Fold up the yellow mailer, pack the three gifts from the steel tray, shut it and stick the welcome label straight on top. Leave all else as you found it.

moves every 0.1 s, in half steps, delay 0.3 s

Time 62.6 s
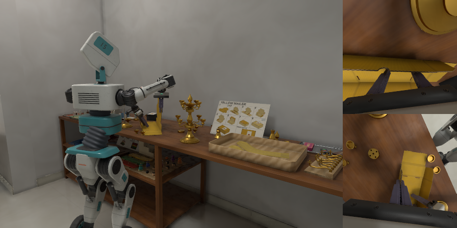C510 R481580726491600498402490482002e496514653 L440618761545586523455500589069e344526729

R519502553501484498500 L498500524500482500500
R518504550501484498500 L500500525500484500500
R512504540501488498540 L499500518500488500500
R506504524501494498540 L499502510500492500500
R502504509501498498540
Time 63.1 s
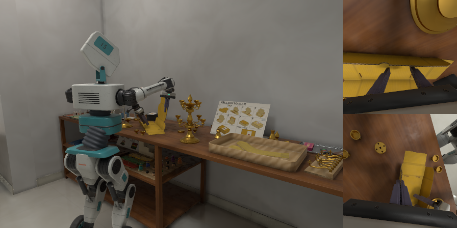C510 R488581737486599495405485471002e487517667 L440614766542587527445500584069e346525728

R502504501501500498540 L500500500
R502502501501500498527
hold
R500500500
hold
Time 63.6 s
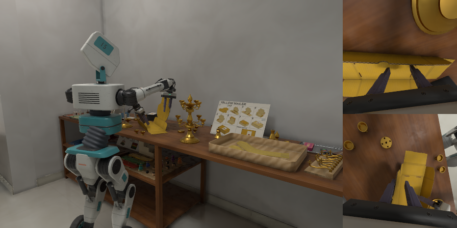C510 R489582741486599495407485467042e484519671 L440615768541587529441500581069e347525728

hold
hold
R502496494
R514476464
R524458432e551464424
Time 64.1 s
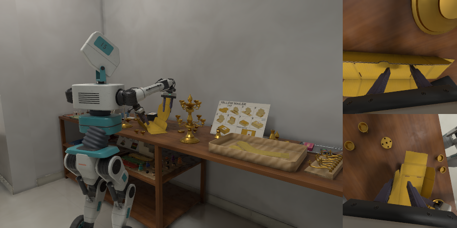C510 R489582741487599495407486467050e484519670 L440614768541587529441500581069e347525728

R518476418
R498508423499500502460
R462528434499500502460
R436530446500500500460
R451520466498500499464
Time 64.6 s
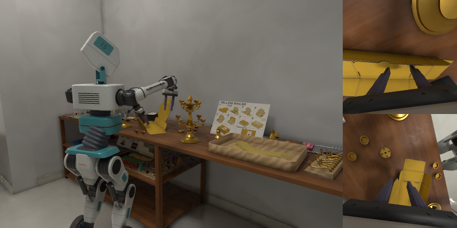C510 R492577727487599496407487467050e493514657 L440614768541587529441500581069e347525728

R483506487498500501500
R498502499
hold
hold
hold
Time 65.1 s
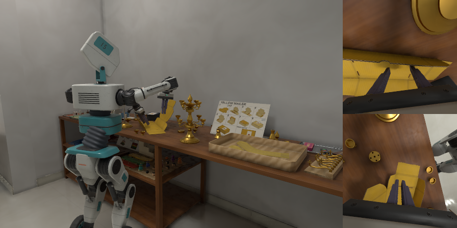C510 R483581717487599496407487467009e500515645 L440614768541587529441500581069e347525728

hold
hold
R499498498
hold
R498498499
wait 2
